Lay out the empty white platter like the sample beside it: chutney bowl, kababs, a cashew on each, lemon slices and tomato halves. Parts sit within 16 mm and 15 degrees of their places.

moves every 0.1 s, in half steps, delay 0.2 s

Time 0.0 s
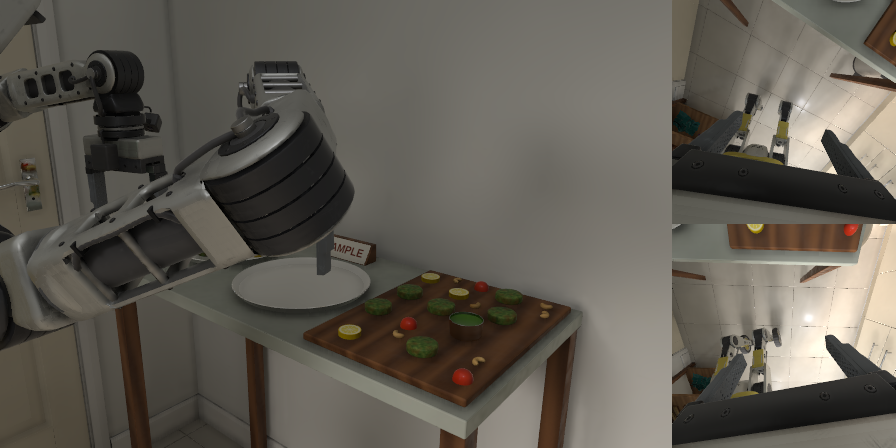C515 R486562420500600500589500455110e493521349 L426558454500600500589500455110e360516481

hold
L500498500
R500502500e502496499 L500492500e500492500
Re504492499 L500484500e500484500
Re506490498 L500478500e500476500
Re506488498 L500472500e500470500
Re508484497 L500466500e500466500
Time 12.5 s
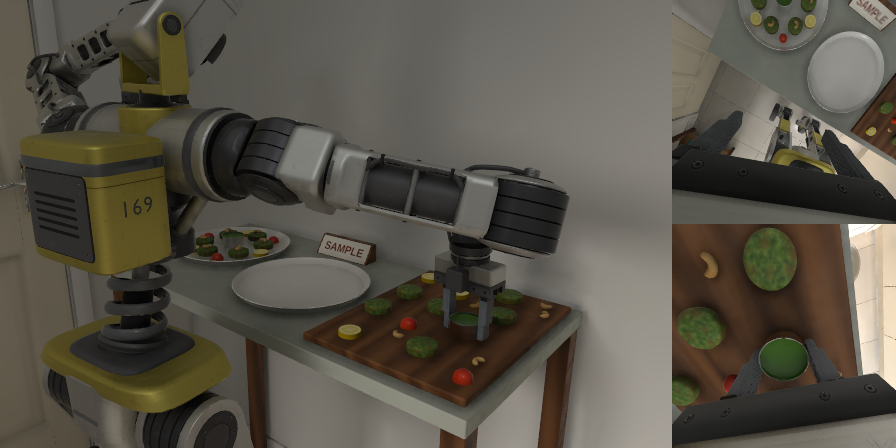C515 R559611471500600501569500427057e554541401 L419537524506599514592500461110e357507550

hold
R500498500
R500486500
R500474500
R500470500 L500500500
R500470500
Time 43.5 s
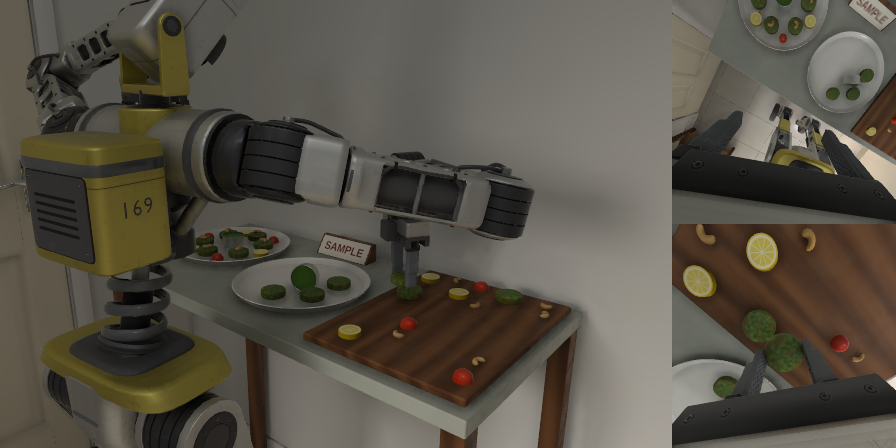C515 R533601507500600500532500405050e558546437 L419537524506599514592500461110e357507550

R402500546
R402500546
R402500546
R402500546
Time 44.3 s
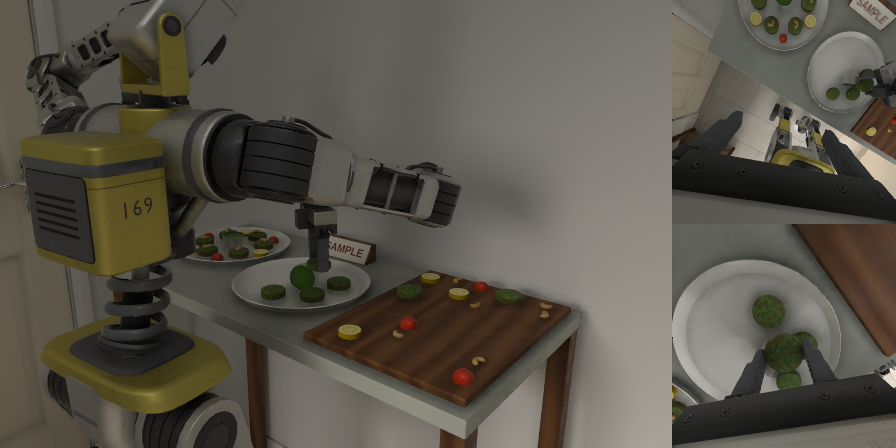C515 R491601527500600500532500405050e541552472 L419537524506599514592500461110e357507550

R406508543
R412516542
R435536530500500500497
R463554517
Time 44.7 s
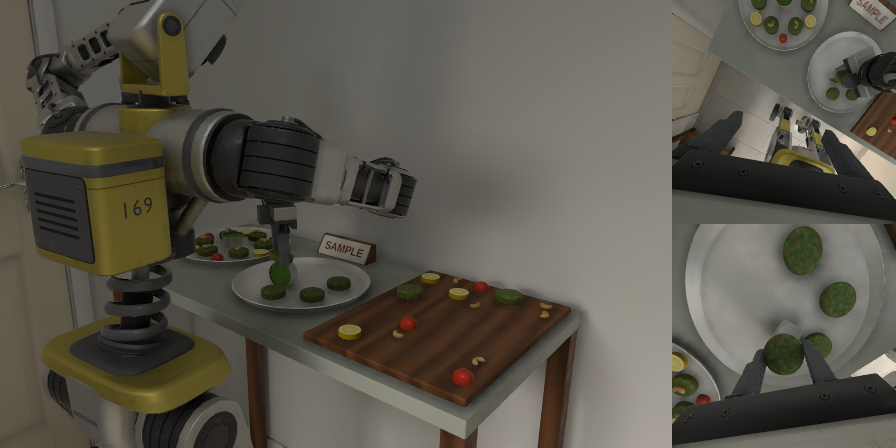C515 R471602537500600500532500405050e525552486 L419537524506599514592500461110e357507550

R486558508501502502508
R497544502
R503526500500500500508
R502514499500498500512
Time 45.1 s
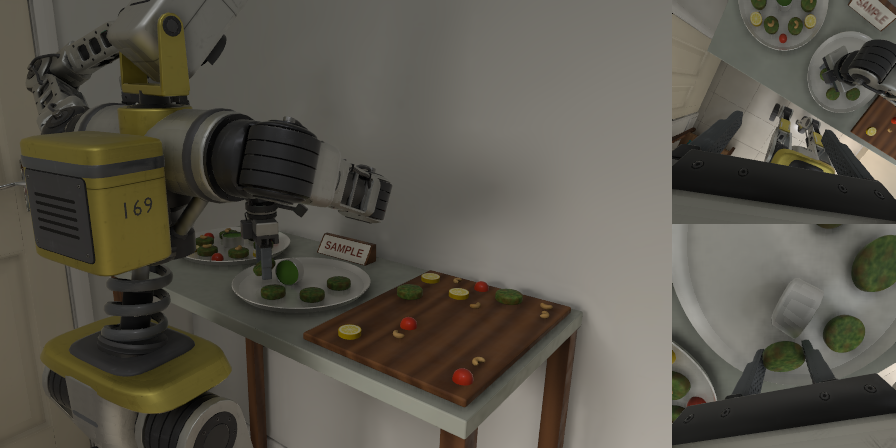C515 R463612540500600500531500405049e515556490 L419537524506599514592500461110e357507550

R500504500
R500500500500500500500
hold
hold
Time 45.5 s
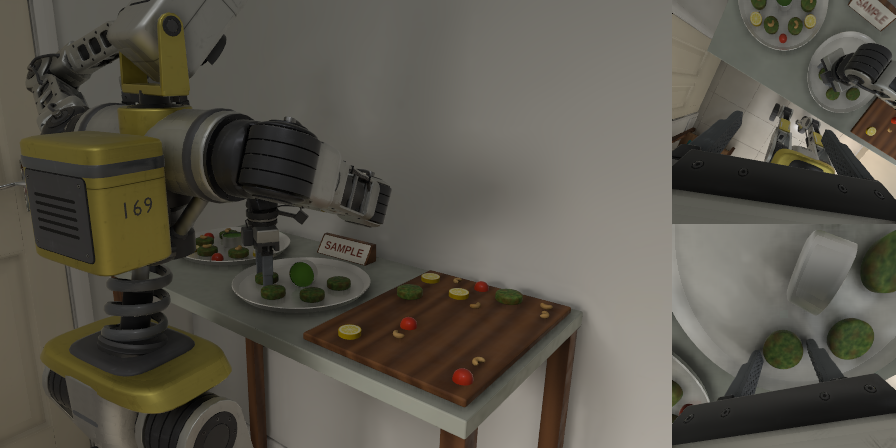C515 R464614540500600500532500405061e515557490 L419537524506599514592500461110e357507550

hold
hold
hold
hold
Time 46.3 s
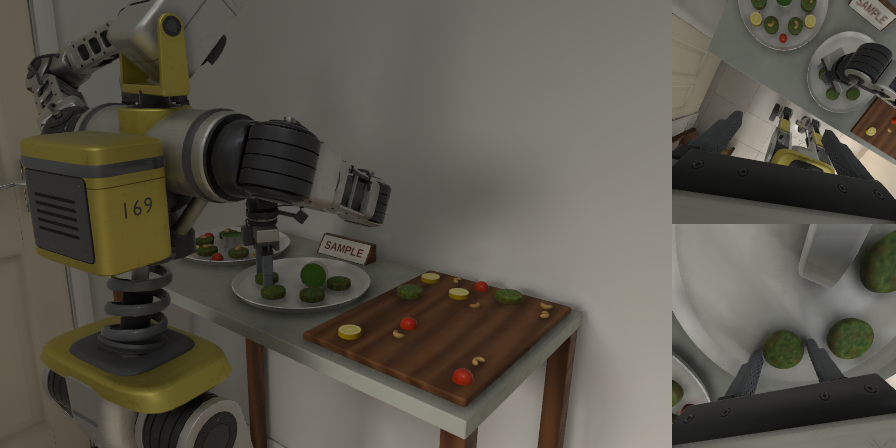C515 R464614540500600500532500405061e515557490 L419537524506599514592500461110e357507550

R500478500
R503456498
R524442492
R551444485
R575462478
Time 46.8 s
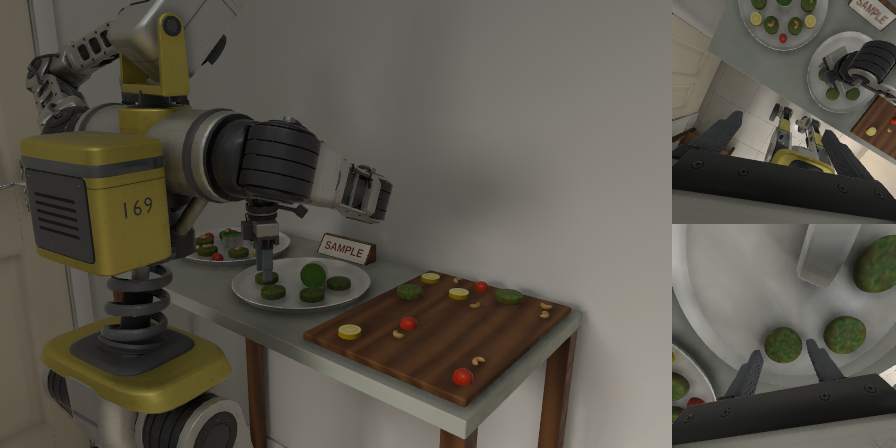C515 R464610540500600500532500405061e516555490 L419537524506599514592500461110e357507550

R591486472
R599498470
R599500470
R598500469
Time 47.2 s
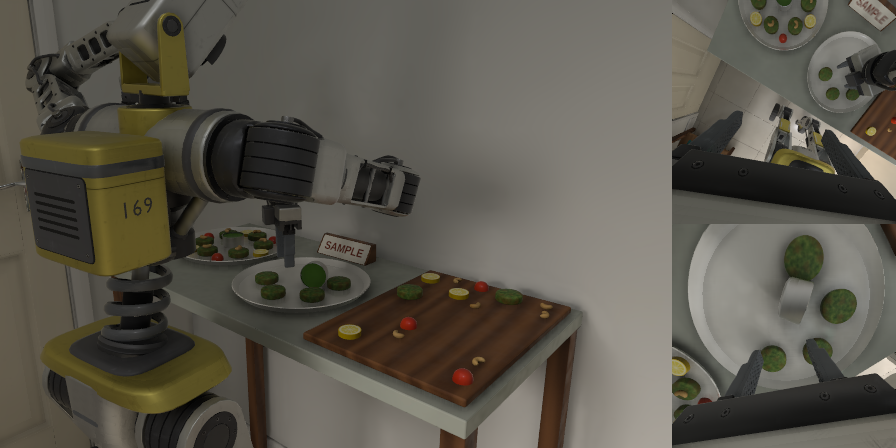C515 R478602536500600500532500405061e529551484 L419537524506599514592500461110e357507550

R598500469
R599500470
R599500470
R598500469
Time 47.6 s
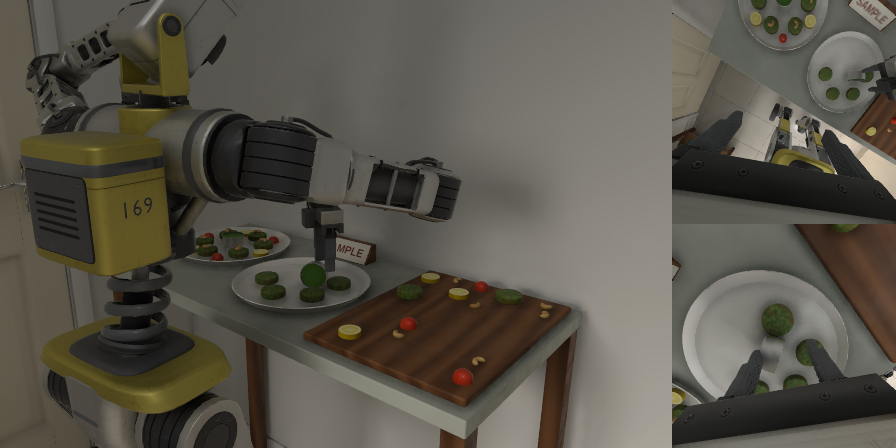C515 R500602529500600500532500405061e543550471 L419537524506599514592500461110e357507550

R597502470
R593502472
R587500474
R574500476
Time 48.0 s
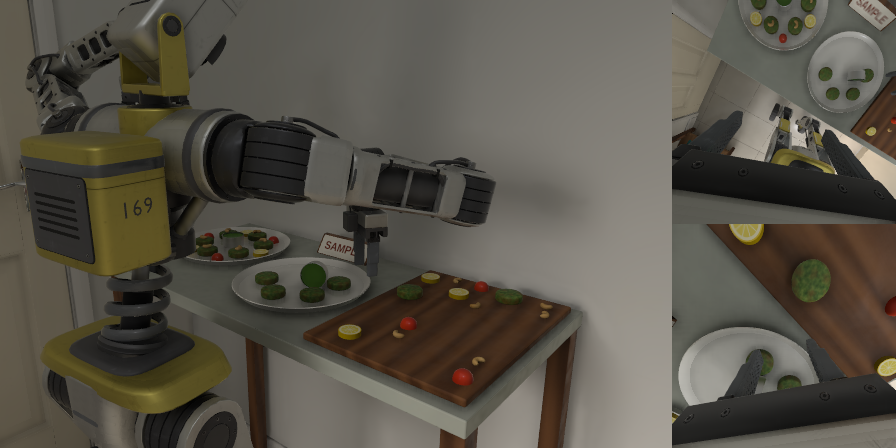C515 R521602522499600500532500405061e552548456 L419537524506599514592500461110e357507550

R560502481
R542508487
R526512491
R512508496
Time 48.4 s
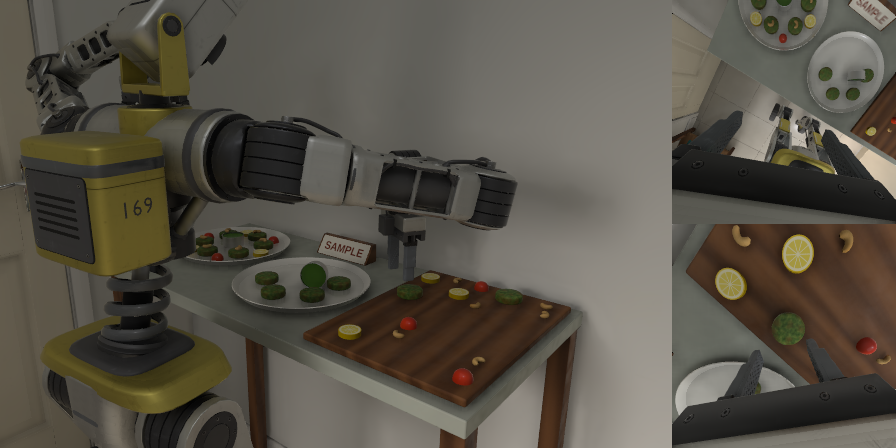C515 R537602516499600500532500405061e556546447 L419537524506599514592500461110e357507550

hold
hold
hold
R498522501
R498542501500500500497
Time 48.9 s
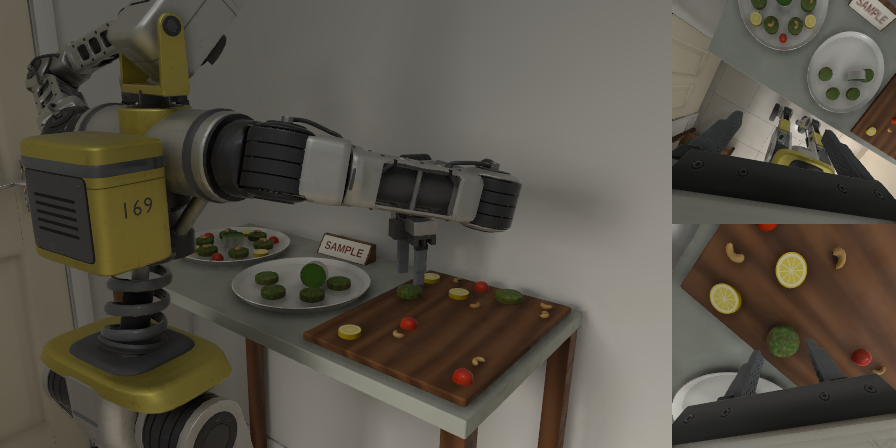C515 R540603515500600500532500405061e556546445 L419537524506599514592500461110e357507550

R498544501
R500532500
R499518498
R500506500
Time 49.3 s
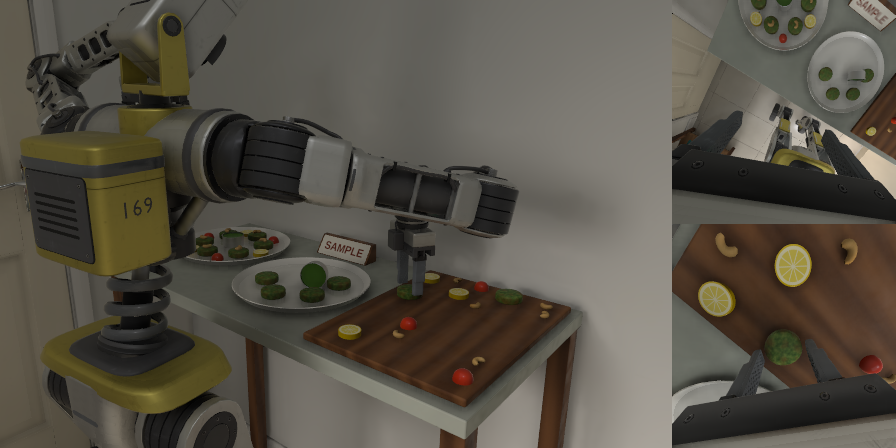C515 R540610516500600500532500405058e555549445 L419537524506599514592500461110e357507550

hold
R500500500502500499497
R500500500502500499496
hold
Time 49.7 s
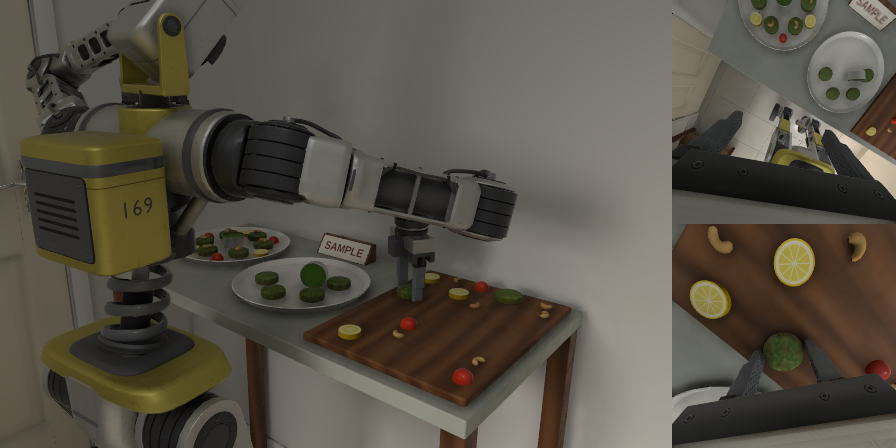C515 R540612515500600500532500405058e555550445 L419537524506599514592500461110e357507550

hold
hold
hold
R500500500498500501497
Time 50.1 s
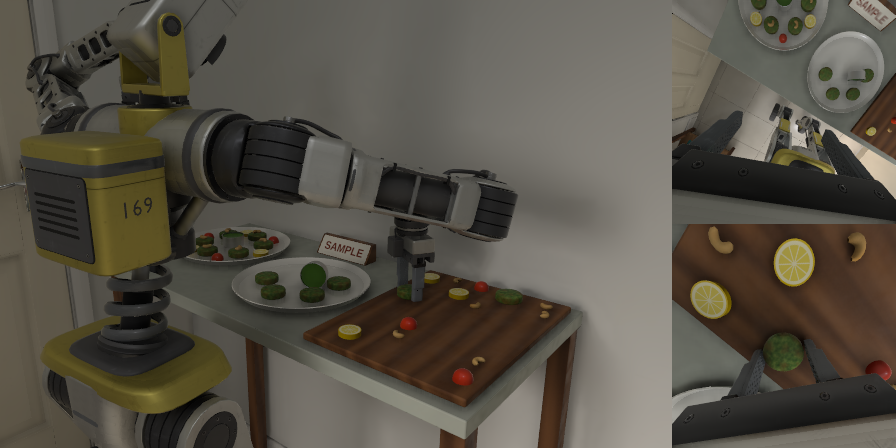C515 R540612515500600500532500405054e555550445 L419537524506599514592500461110e357507550

hold
R500500500500500500497
hold
R500498500
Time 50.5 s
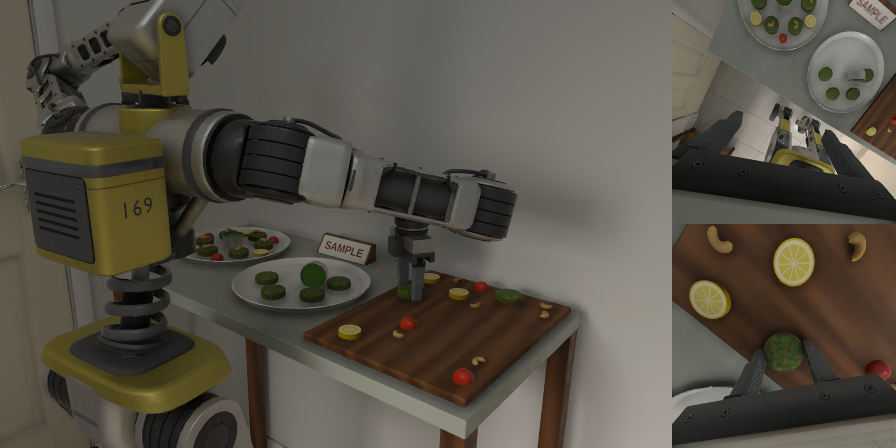C515 R540612515500600500532500405051e555550445 L419537524506599514592500461110e357507550

R500484500
R500468500
R500462500
R500464500
R501472502
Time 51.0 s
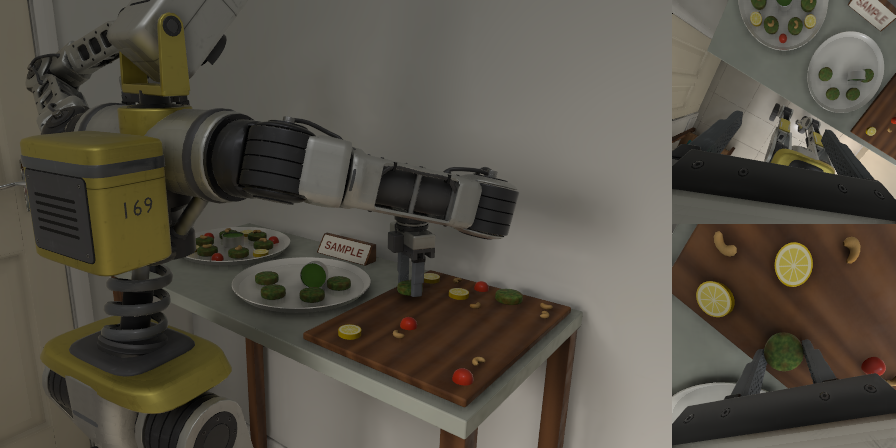C515 R540609515500600500532500405050e556548445 L419537524506599514592500461110e357507550

R500482500
hold
R500498500
hold
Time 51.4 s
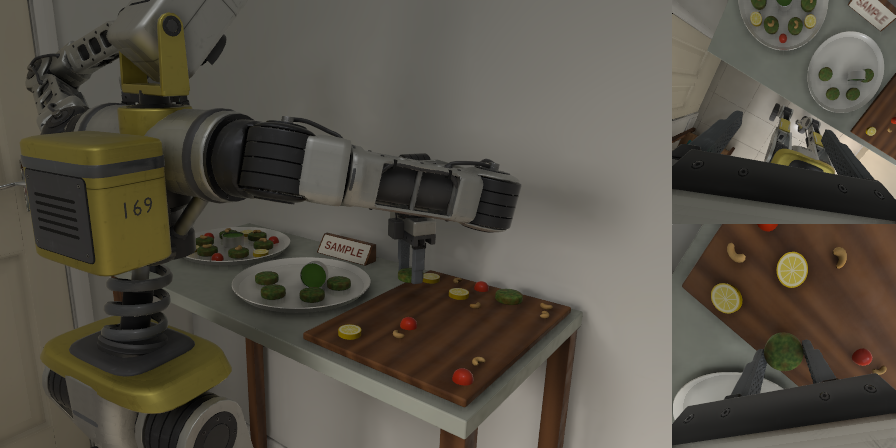C515 R540603515500600500532500405050e556546445 L419537524506599514592500461110e357507550

hold
R483492510
R464488521
R439490539
R424496548
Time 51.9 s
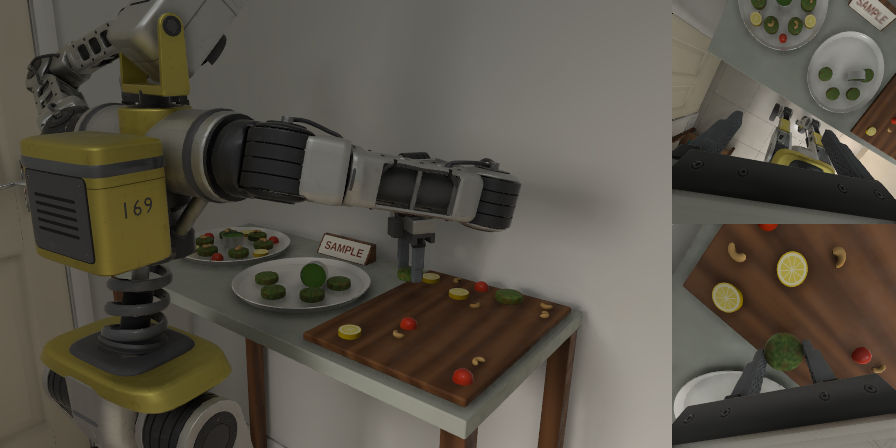C515 R539602516500600500532500405050e556546446 L419537524506599514592500461110e357507550

R413500553
R411500554
R411500557
R411500557
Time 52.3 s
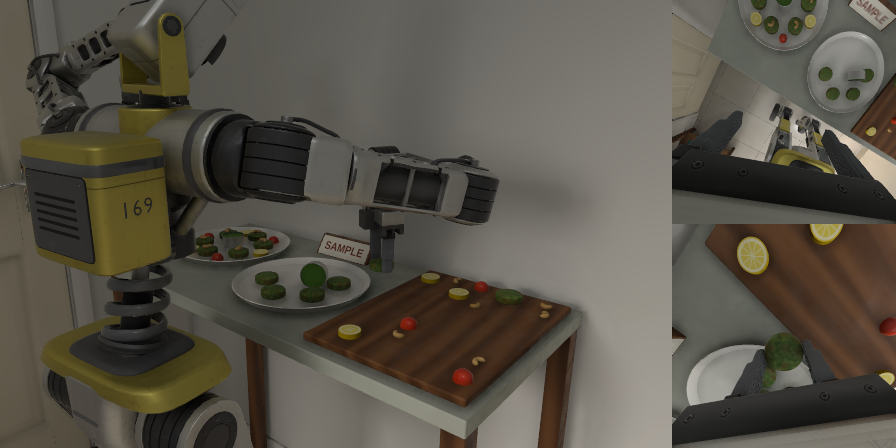C515 R524601526500600500532500405050e551547459 L419537524506599514592500461110e357507550

R409500556500498500500
R409500556
R411498557
R412500556
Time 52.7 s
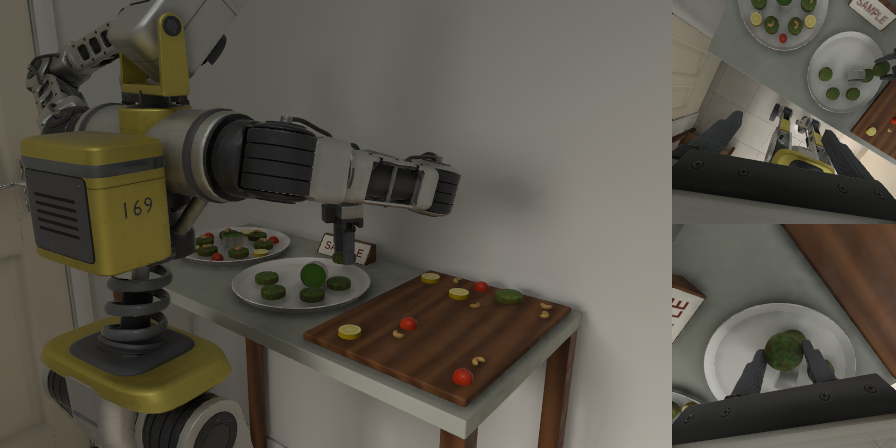C515 R505601538500600499532499405050e539548475 L419537524506599514592500461110e357507550

R413506553
R419516549
R443536537502500499500
R468552521
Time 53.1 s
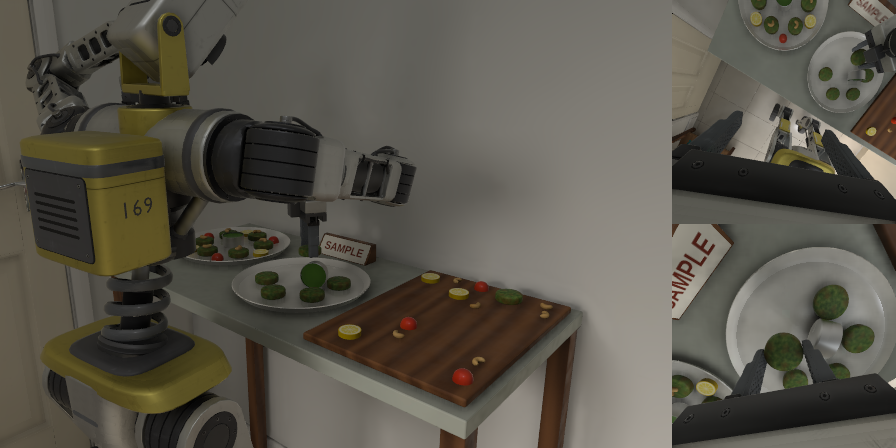C515 R486601550500600499533499405050e523547489 L419537524506599514592500461110e357507550

R489552508
R497542502
R500526500
R500512500500500500511
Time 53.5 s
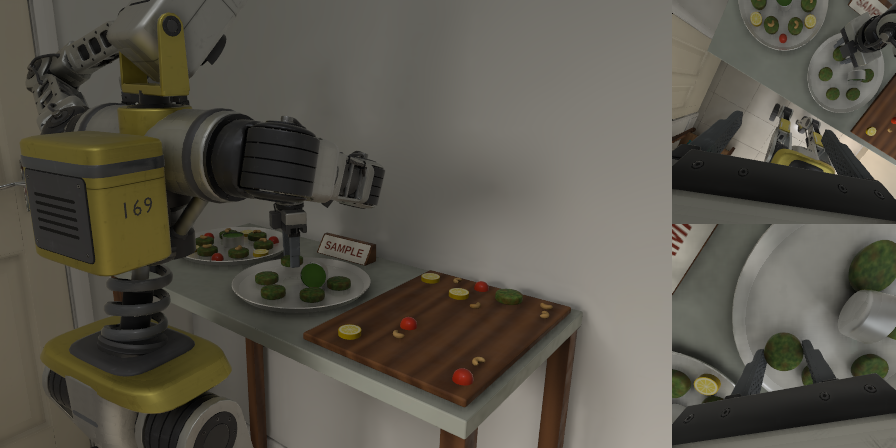C515 R477611556501600499533499405050e512550494 L419537524506599514592500461110e357507550

hold
hold
hold
hold
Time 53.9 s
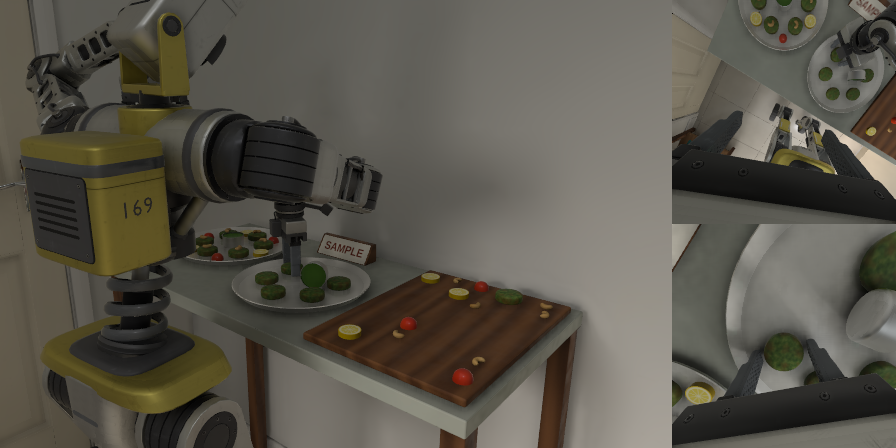C515 R477614556501600500533499405061e512552493 L419537524506599514592500461110e357507550

hold
R500478500501500502500e506498498
R504452499
R529440489
R557444476
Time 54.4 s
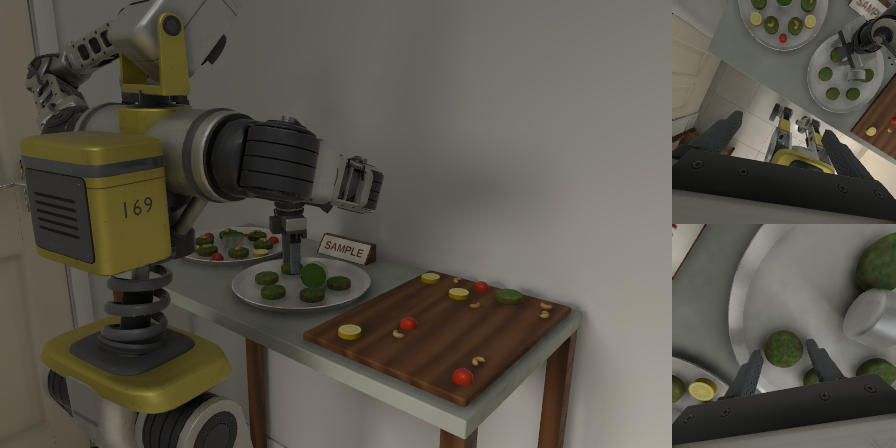C515 R477611556500600500533500405061e512552493 L419537524506599514592500461110e357507550

R583466468
R596488463
R601500459500500500500
R601500459
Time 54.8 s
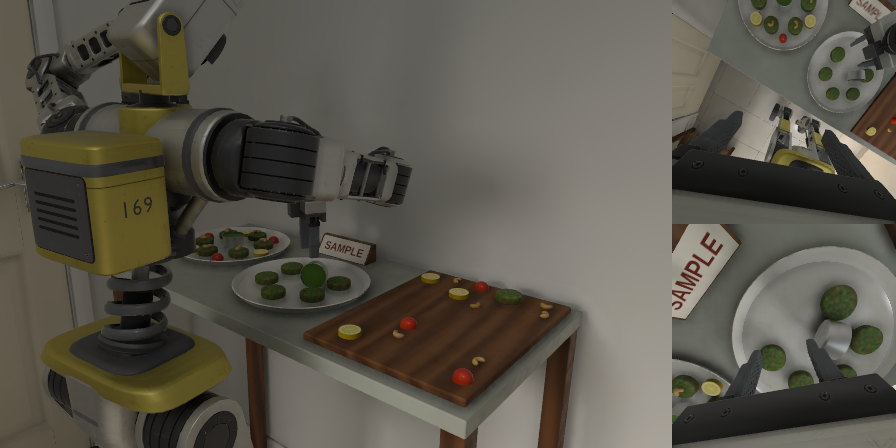C515 R491602550500600500533500405061e524548489 L419537524506599514592500461110e357507550

R600500460
R600500460
R600502457
R600502457
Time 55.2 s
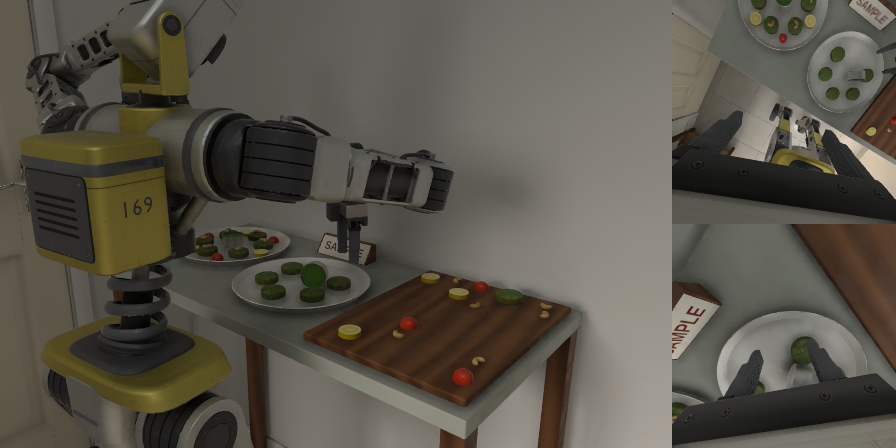C515 R512602541500600501533501405061e539547476 L419537524506599513592500461110e357507550

R600500460
R601500462
R601500459
R601500459
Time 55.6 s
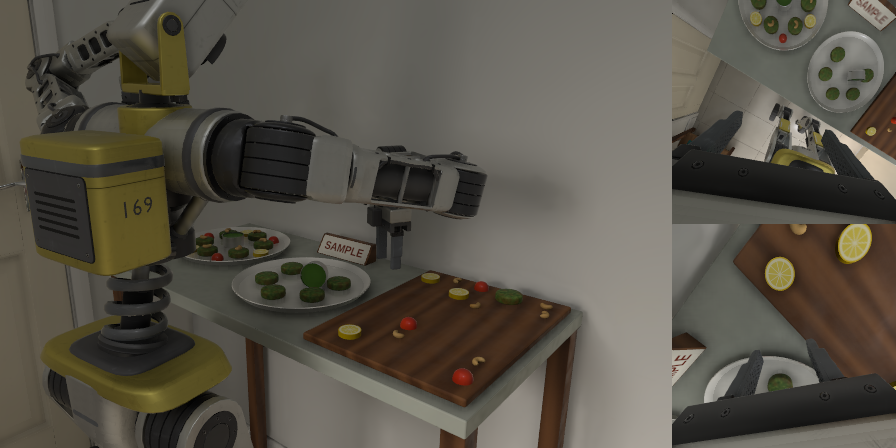C515 R534602532500600501533501405061e549546463 L419537524506599514592500461110e357507550

R601500459
R600500460
R601500459
R601500459
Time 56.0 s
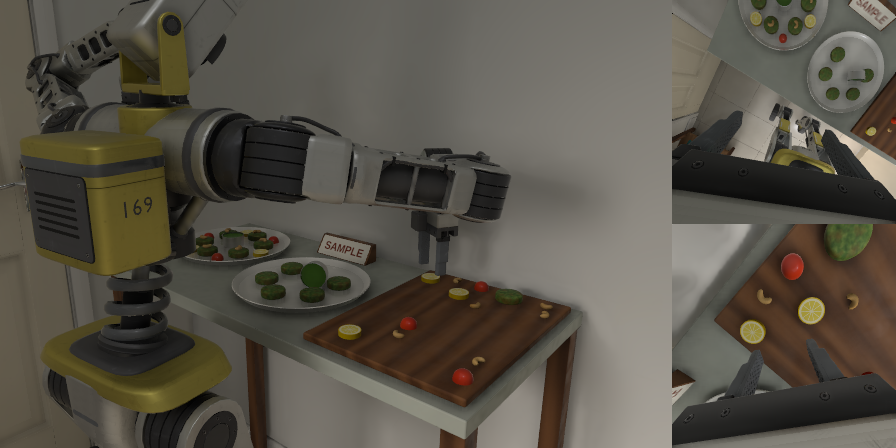C515 R555602523500600501533501405061e554544452 L419537524506599514592500461110e357507550

R598500461
R590500464
R578504468500502500500
R563508474
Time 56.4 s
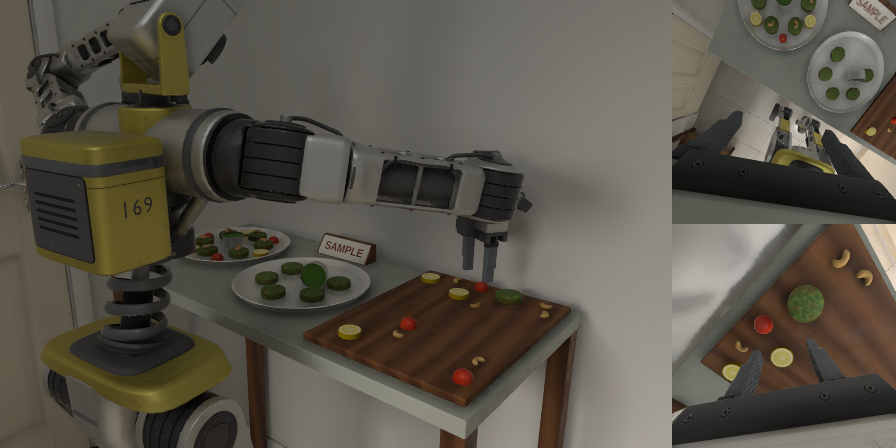C515 R576602514500600501533501405061e557543445 L419537524506599514592500461110e357507550

R542514482
R521520492
R508514497
R503506500
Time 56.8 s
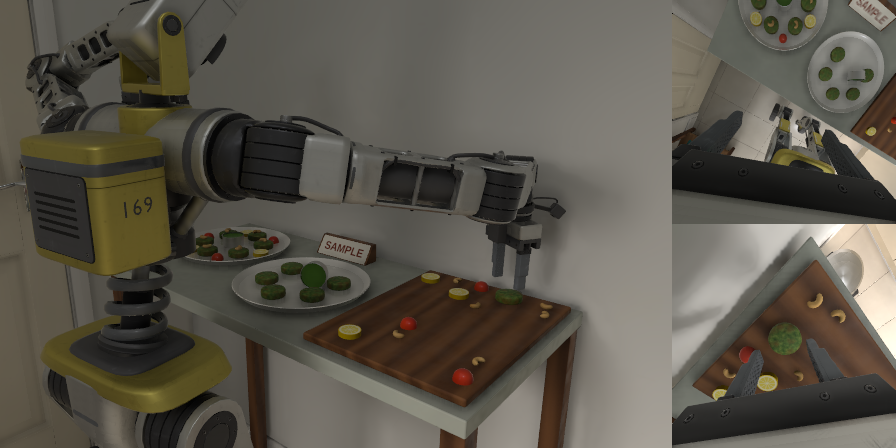C515 R588604509499600501532501405061e557543444 L419537524506599514592500461110e357507550

hold
hold
R500516500499500498500
R500532500499498498497
R499534498
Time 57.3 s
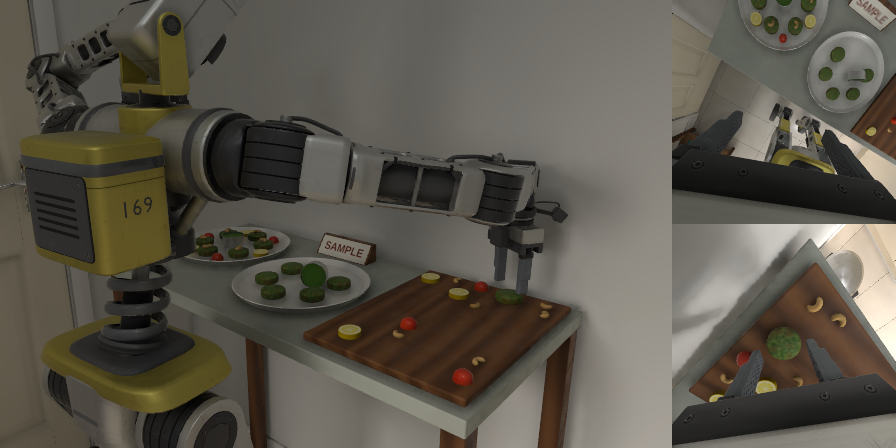C515 R589605509500600501532501405061e557543444 L419537524506599514592500461110e357507550

R500526500
R500514500
hold
hold
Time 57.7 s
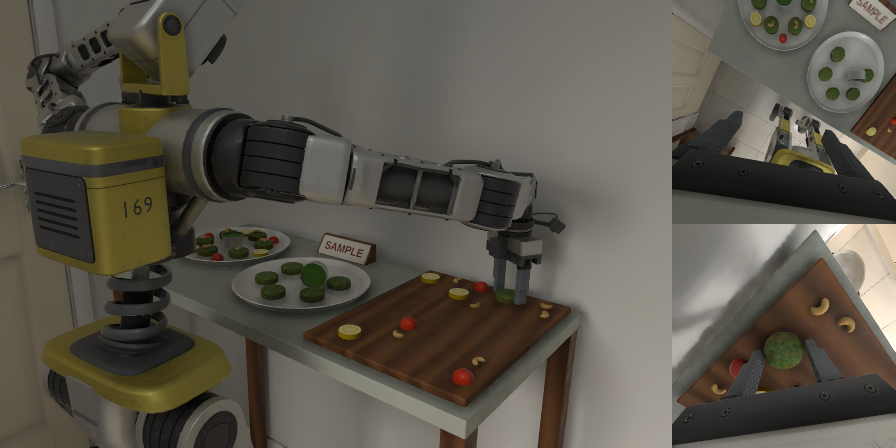C515 R589612509500600500533500405058e556546445 L419537524506599514592500461110e357507550

R500500500500500500497
hold
R500500500500500500497
hold
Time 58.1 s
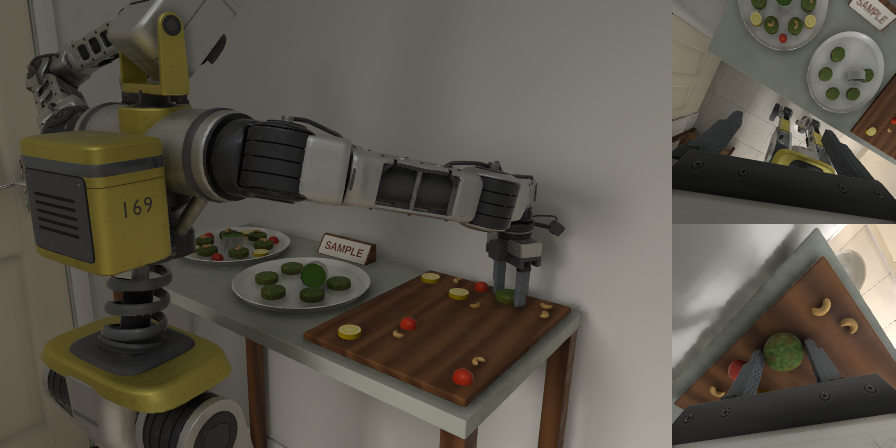C515 R589612509500600500533500405055e556546445 L419537524506599514592500461110e357507550

R500500500500500500497
hold
R500498500
R500488500
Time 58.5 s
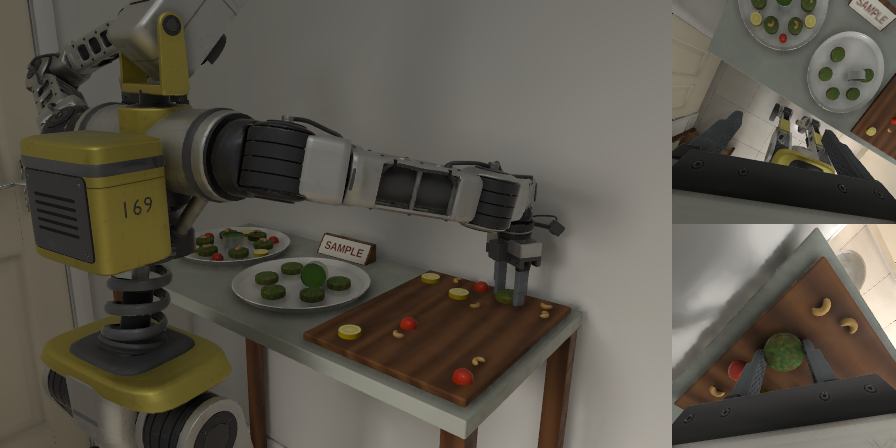C515 R589612509500600500533500406051e556546445 L419537524506599514592500461110e357507550

R500476500
R500468500500500500497
R500468500500500500496
R500478500500500500508
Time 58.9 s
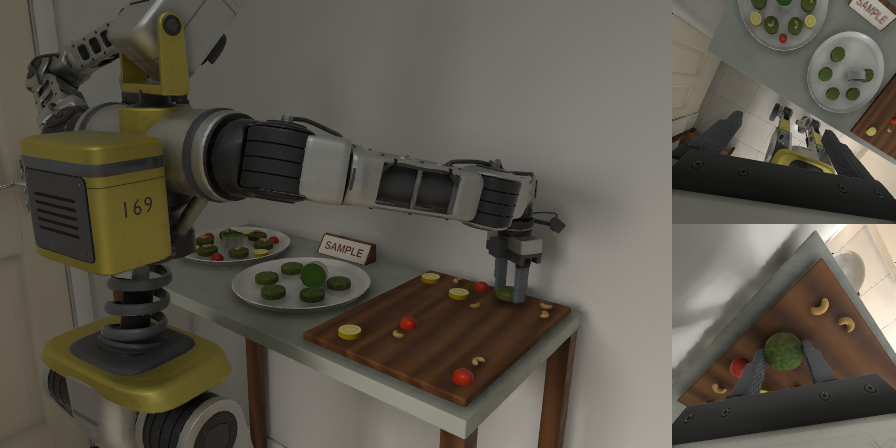C515 R589610509500600500533500406050e556545445 L419537524506599514592500461110e357507550

R500488500
hold
hold
hold
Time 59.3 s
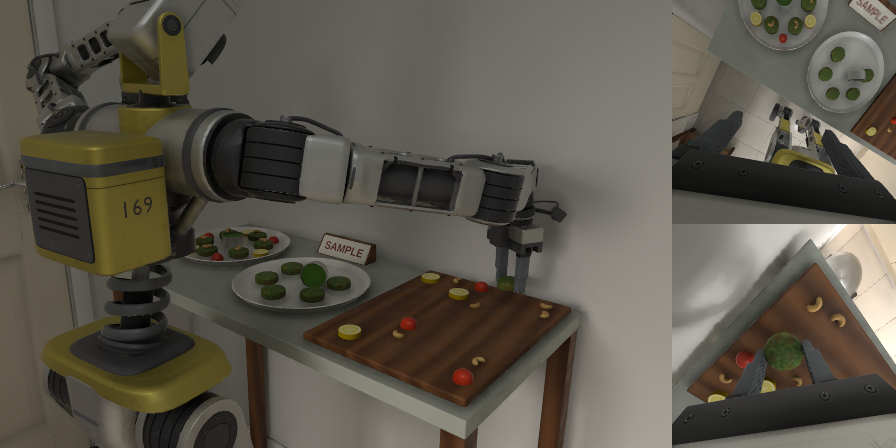C515 R589605509500600500533500405049e557543444 L419537524506599514592500461110e357507550

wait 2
R485484506
R465472516
R438478527
R416492538
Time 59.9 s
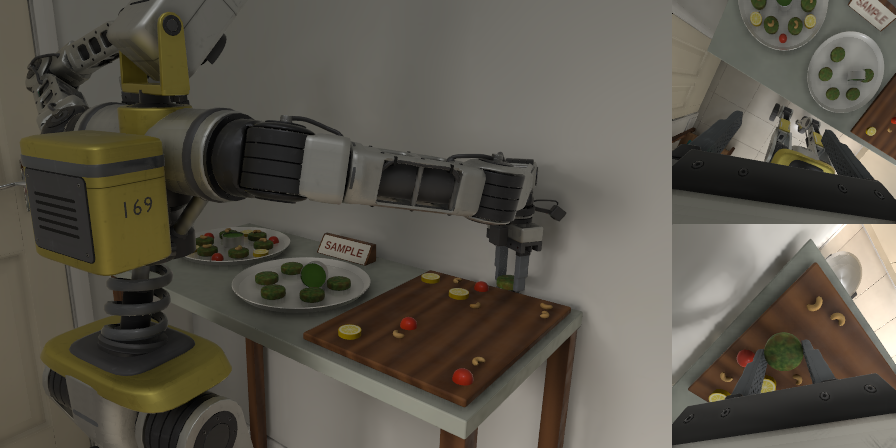C515 R588604509500600500533500406049e557543444 L419537524506599514592500461110e357507550

R404500545
R400500545498502501500
R400500545
R401500544
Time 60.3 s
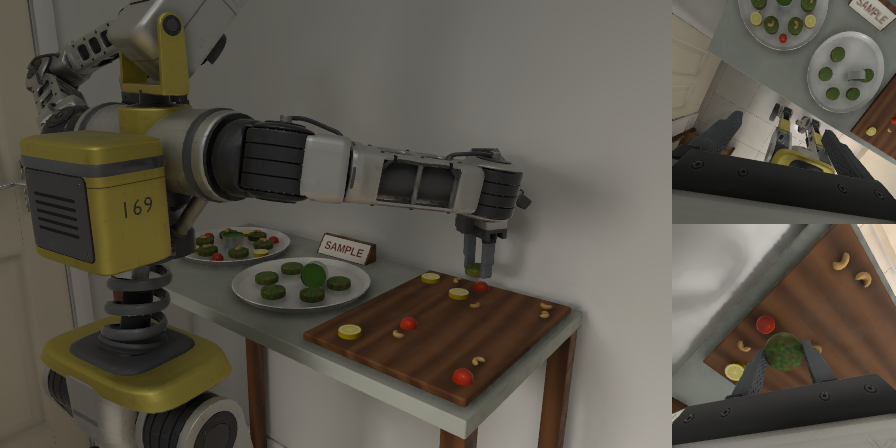C515 R571601517501600500533500406049e556543447 L419537524506599514592500461110e357507550

R401502544
R401500544
R401500544
R400500545
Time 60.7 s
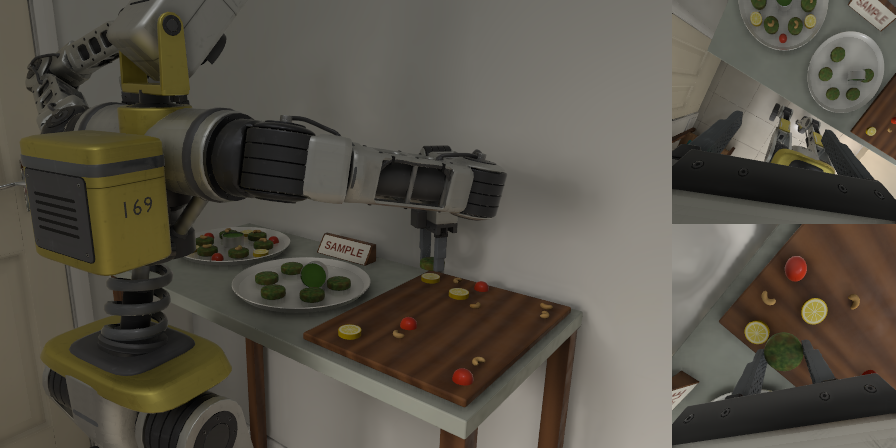C515 R550601527500600499532499405049e553544455 L419537524506599514592500461110e357507550

R401500547
R402498546
R401498544
R401500544
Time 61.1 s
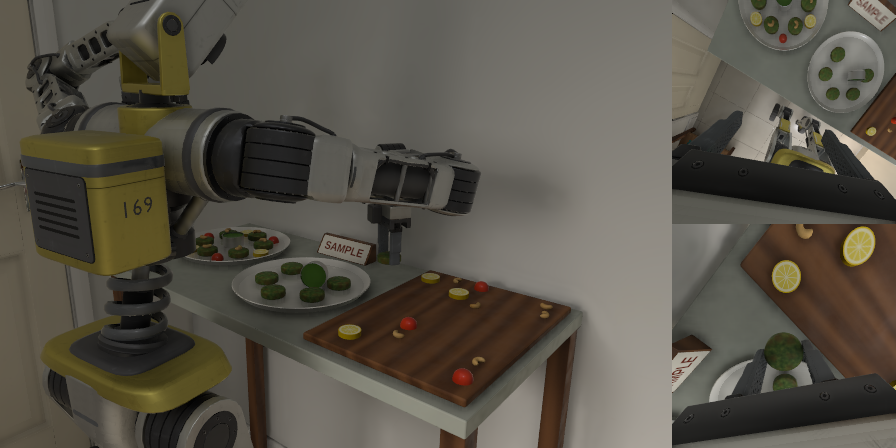C515 R529601537500600499532499405049e546546468 L419537524506599514592500461110e357507550

R404506545
R409514541
R433534531
R461552518
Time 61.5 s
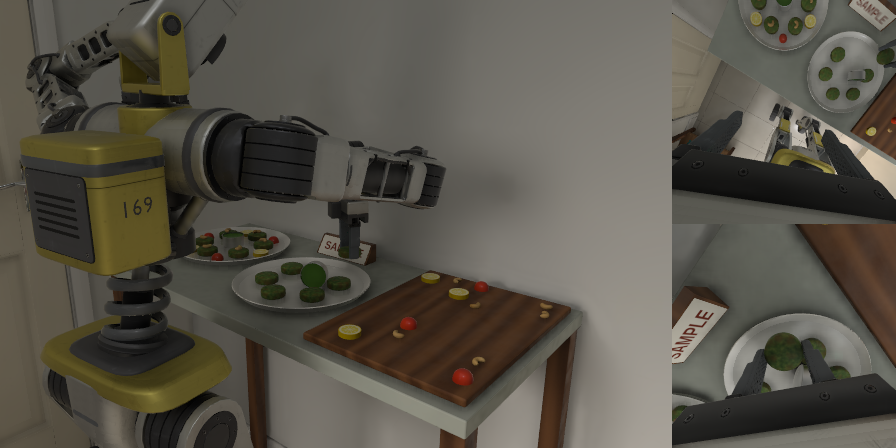C515 R508601547500600499532499405049e535546481 L419537524506599514592500461110e357507550

R483554507
R494542502
R500528500
R500514500500500500512
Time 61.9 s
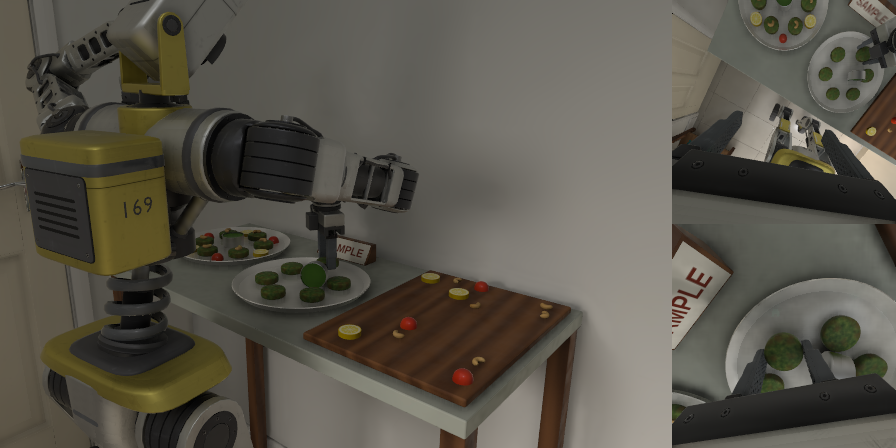C515 R498610552500600499532499405049e526550486 L419537524506599514592500461110e357507550

hold
hold
hold
hold
